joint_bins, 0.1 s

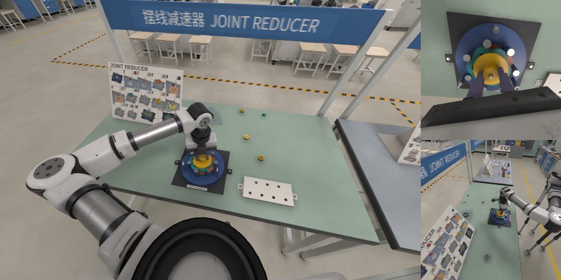R joints -57 87 91 125 93 90 114, 636 -35 879, 0 0 -100, -2 -100 0, 30. Torso joints 639. Base. Head -9 49. Camera 247 -12 1428, 65 -10 -75, -15 -99 0

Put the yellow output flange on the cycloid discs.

128 128 128 128 128 128 128 105 128 128 128 128 128 128
